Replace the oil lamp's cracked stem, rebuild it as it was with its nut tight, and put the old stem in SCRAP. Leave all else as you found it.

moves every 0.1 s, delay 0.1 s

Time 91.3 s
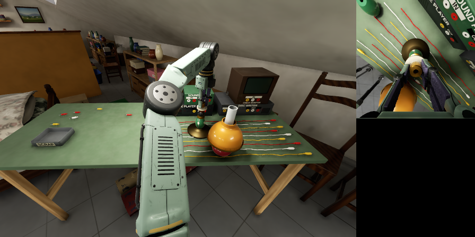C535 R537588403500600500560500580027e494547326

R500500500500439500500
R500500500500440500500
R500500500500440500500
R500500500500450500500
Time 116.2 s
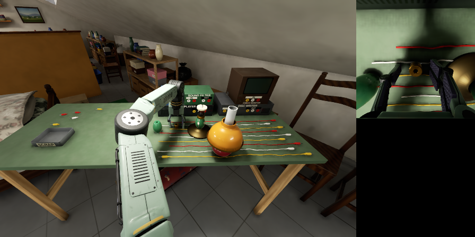C535 R503630412500600501600500500068e470568327

R500484500
R500476500
R501470500500501500500
R502475498502503500500
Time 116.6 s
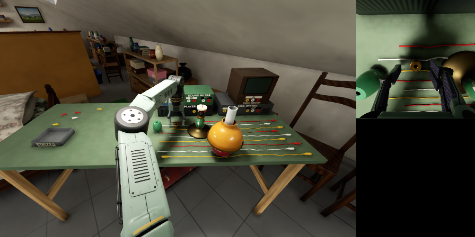C535 R503623412500600501600500500068e470565327

R503483496504507500500
R505487492509513499500e477482484
R509485488514519498500e465481476
R513480482519526496500
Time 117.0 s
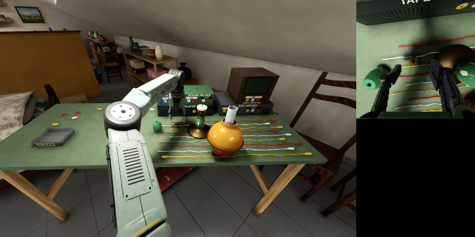C536 R504615409502600510599500486068e466559323

R517476479523531492500
R520476478524532488500
R522476479524530485500
R524476481524528482500
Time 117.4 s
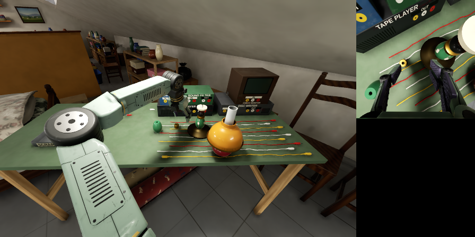C535 R512606401523590536584500446068e446556309

R524477483523525480500
R521481487519519480500
R518486492515513482500
R515494498509508487500
